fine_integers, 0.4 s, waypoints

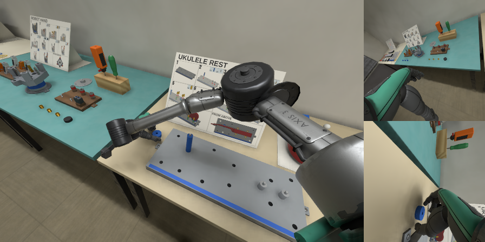R 556 -85 18, 5 -67 -74, 100 9 -1, 33, tips 15 13 124, 15 79 125, 6 44 75, -10 40 66, -21 39 60. L 448 419 325, 0 -1 -100, -100 0 0, 96, tips 15 12 123, 21 -106 124, 4 -106 125, -13 -107 122, -28 -104 102. Base. Head -20 36. Camera 140 -30 473, 68 -28 -68, -34 -94 5
55565,-8452,1786,17040,18651,-6662,3301,1517,1314,12446,1475,7854,12515,607,4377,7470,-1038,3989,6588,-2141,3902,5978,44827,41913,32488,22163,-22187,51,9600,1505,1202,12308,2110,-10568,12423,397,-10621,12529,-1255,-10690,12154,-2813,-10440,10220,0,0,0,-3473,6271

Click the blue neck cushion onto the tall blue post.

55599,-8432,1298,17039,18655,-6637,2373,1508,1921,12446,1483,7038,12520,608,4378,7480,-1044,3986,6595,-2111,3906,5986,44799,41905,32507,22163,-22189,55,9600,1503,1198,12309,2111,-10565,12424,397,-10619,12530,-1257,-10691,12154,-2815,-10440,10221,0,30,6,-3467,6272
